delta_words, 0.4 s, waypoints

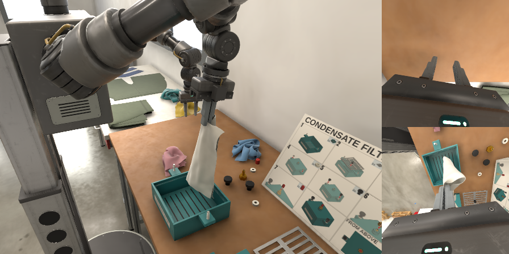R 43 320 615, -15 99 -8, 89 17 43, 2. L -3 547 1133, 0 100 -1, -97 -1 -25, 40. Base. Camera 1454, 0 48 88, 100 0 0

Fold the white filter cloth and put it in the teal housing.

R right 18 down 15 away 8 tipaway 1 cw 4 tipright 2 close 2 L right 0 B500500500
